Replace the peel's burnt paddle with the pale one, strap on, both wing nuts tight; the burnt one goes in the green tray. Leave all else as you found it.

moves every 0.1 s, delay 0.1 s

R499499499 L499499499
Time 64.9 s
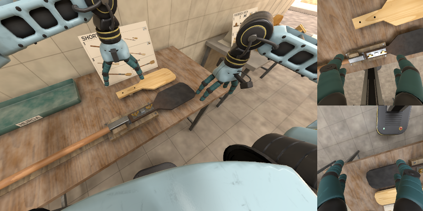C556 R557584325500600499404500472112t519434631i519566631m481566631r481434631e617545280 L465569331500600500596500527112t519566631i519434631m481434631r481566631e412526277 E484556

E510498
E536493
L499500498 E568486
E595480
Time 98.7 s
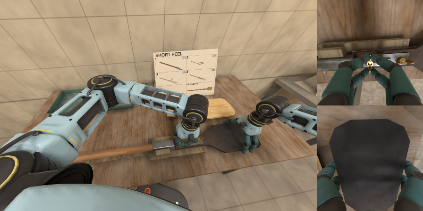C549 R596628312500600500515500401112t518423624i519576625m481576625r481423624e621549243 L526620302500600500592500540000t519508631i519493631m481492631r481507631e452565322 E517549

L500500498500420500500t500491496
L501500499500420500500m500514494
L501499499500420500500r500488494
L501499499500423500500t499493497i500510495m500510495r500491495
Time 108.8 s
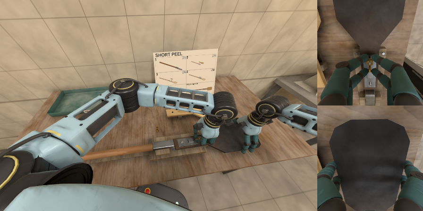C549 R596628312500600500515500401112t518423624i519576625m481576625r481423625e621549244 L547620305500600500513500401003t518509631i519490631m481490631r481510631e471565317 E517549

Lt500499500i500501500m500503500r500499500
Lt500491495i500514493m500514493r500486493
Lt500482489i500528483m500527483r500473483
Lt500476484i500536473m500535473r500464473
Li500534474m500534474r500466474
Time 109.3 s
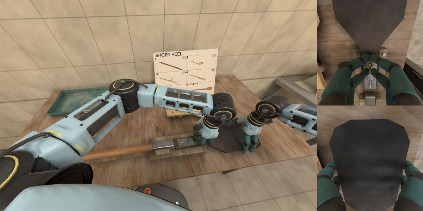C549 R596628312500600500515500401112t518423624i519576625m481576625r481423625e621549244 L547621305500600500513500401000t519506630i519494630m481493631r481507630e471566317 E517549

L498499499500487500500t500478486i500533475
L498499499500463500500
L498498499500441499500r500466475
L498498499500427499500
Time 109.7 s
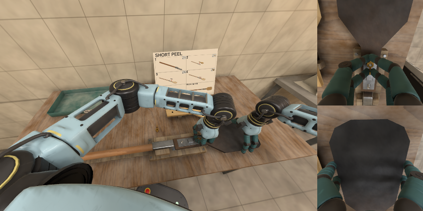C549 R596623310500600500514500401112t518423624i519576625m481576625r481423625e621544242 L547616304500600500534500406000t521503629i519495630m481493630r481507630e471561316 E517549

L498498499500421499500
L498498499500420500500
L498498498500419500500
L499499498500419500500
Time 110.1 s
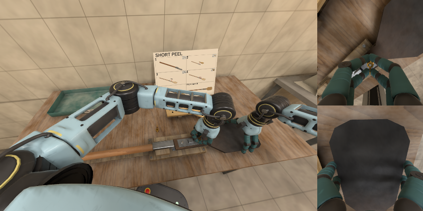C549 R596628312500600500515500401112t518423624i519576625m481577625r481423625e621549243 L546621305500600500593500464000t521504629i519494630m481493630r481506630e470568316 E517549

L499499498501419499500
L500499498501419500500
L500498498500419500500e501511497
L501498498500419500500
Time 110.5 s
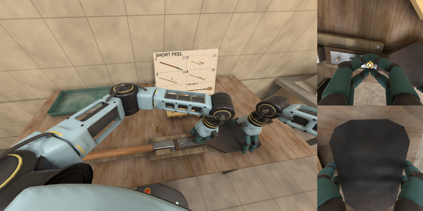C549 R596628312500600500515500401112t518423624i519576625m481576625r481423625e621549243 L546621305500600500581500559000t521504629i519494630m481493630r481506630e470570316 E517549

L500499498500419500500
L501499498501418500500
L501499498500429500500t498482489i500530479m500531478r500470479
L501499499500447500500t499494496i500515491m500517490r500484491
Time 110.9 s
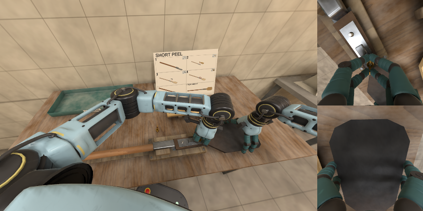C549 R596628312500600500515500401112t519423624i519576625m481576625r481423625e621549244 L546621305500600500516500599000t521504629i519494630m481493630r481506630e470574315 E517549

L501494500500472500500t499507501i500497499m500498499r500503499
L501486500501496500500t499511502i500490501m500492500r500510501
L501482500501521500500t499511502i500488502m500492500r500511501
L501485500500546500500t498509502m500492501
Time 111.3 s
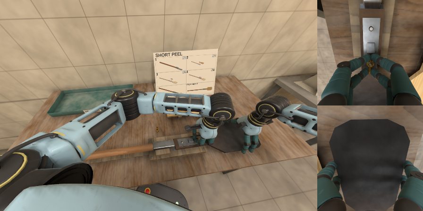C549 R596628312500600500514500401112t519423624i519576625m481576625r481423625e621549244 L546618305500600500491500600011t520514631i519488630m481486630r481513630e471573315 E517549

L500493499500565500500t499503501i500496501m500497501r500503501
L500497500500575500500t499499500
L499499499500579500500m500501500e502493501
L499499500500580500500
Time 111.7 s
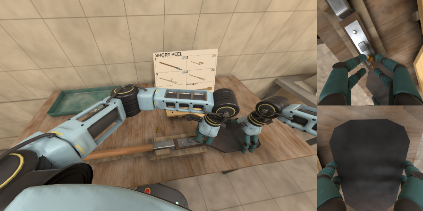C549 R596628312500600500514500401112t519423624i519576625m481576625r481423625e621549244 L546616305500600500553500585017t519517632i519484631m481483631r481517631e471569316 E517549

L499499499500580500500
L499499500501580499500
L499499500501580499500
L499500500500581499500
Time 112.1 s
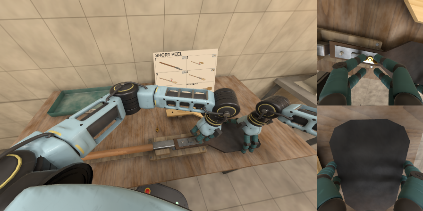C549 R596628312500600500514500401112t519423624i519576625m481576625r481423625e621549244 L546616305500600500599500512016t518516631i519484631m481483631r481516631e471567317 E517549

L498499500500581500500
L498500500500581500500
L499499499500580500500
L499499499500580500500
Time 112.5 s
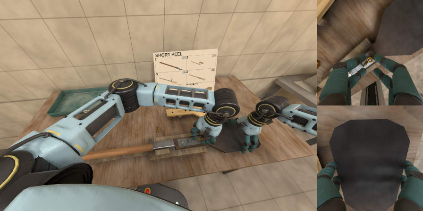C549 R596628312500600500514500401112t519423624i519576625m481576625r481423625e621549244 L546616305500600500571500430016t518516631i519484631m481484631r481516631e471564317 E517549

L499504499500565500500t500494500i500505500m500505500r500494500
L499514499500539500500
L499517500500516499500t500494500i500506500m500505500r500494500e499511499
Lt500494500i500506500m500505500r500494500
